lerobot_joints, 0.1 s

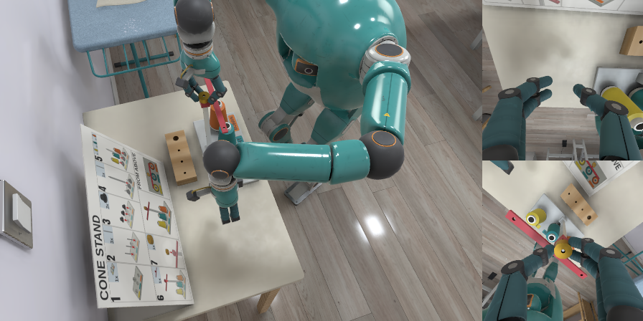R joints 155 37 -99 73 130 -91 126, 501 28 284, -1 0 -100, 46 -89 0, 19, tips 0 -19 145, 12 17 147, -12 17 146. L joints 125 67 -88 82 -75 88 -70, 594 237 132, -1 1 -100, -36 -93 0, 32, tips 0 25 145, 12 -24 147, -12 -24 147. Torso joints 353. Base. Camera 784 523 964, -31 -38 -87, -79 61 2
{"right_j1.pos": 155.5, "right_j2.pos": 37.3, "right_j3.pos": -99.0, "right_j4.pos": 73.4, "right_j5.pos": 129.8, "right_j6.pos": -90.9, "right_j7.pos": 126.0, "right_grip.pos": 15, "right_thumb_x.pos": 0.0, "right_thumb_y.pos": -19.4, "right_thumb_z.pos": 145.1, "right_index_x.pos": 11.5, "right_index_y.pos": 16.8, "right_index_z.pos": 146.5, "right_middle_x.pos": -11.5, "right_middle_y.pos": 16.7, "right_middle_z.pos": 146.4, "left_j1.pos": 124.8, "left_j2.pos": 66.8, "left_j3.pos": -88.3, "left_j4.pos": 81.9, "left_j5.pos": -75.1, "left_j6.pos": 88.0, "left_j7.pos": -69.5, "left_grip.pos": 25, "left_thumb_x.pos": 0.0, "left_thumb_y.pos": 25.1, "left_thumb_z.pos": 145.5, "left_index_x.pos": 11.5, "left_index_y.pos": -23.6, "left_index_z.pos": 146.8, "left_middle_x.pos": -11.5, "left_middle_y.pos": -24.3, "left_middle_z.pos": 146.9, "t1.pos": 352.7, "forward.pos": 0.0, "left.pos": 0.0, "turn_left.pos": 0.0}

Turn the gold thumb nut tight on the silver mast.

{"right_j1.pos": 156.8, "right_j2.pos": 37.0, "right_j3.pos": -101.4, "right_j4.pos": 73.2, "right_j5.pos": 131.7, "right_j6.pos": -89.7, "right_j7.pos": 144.5, "right_grip.pos": 16, "right_thumb_x.pos": 0.0, "right_thumb_y.pos": -20.8, "right_thumb_z.pos": 145.1, "right_index_x.pos": 11.5, "right_index_y.pos": 18.4, "right_index_z.pos": 146.5, "right_middle_x.pos": -11.5, "right_middle_y.pos": 18.3, "right_middle_z.pos": 146.4, "left_j1.pos": 124.8, "left_j2.pos": 66.8, "left_j3.pos": -88.3, "left_j4.pos": 81.8, "left_j5.pos": -75.1, "left_j6.pos": 88.1, "left_j7.pos": -69.6, "left_grip.pos": 26, "left_thumb_x.pos": 0.0, "left_thumb_y.pos": 25.7, "left_thumb_z.pos": 145.4, "left_index_x.pos": 11.5, "left_index_y.pos": -22.8, "left_index_z.pos": 146.7, "left_middle_x.pos": -11.5, "left_middle_y.pos": -23.6, "left_middle_z.pos": 146.9, "t1.pos": 352.6, "forward.pos": 0.1, "left.pos": 0.0, "turn_left.pos": 0.0}
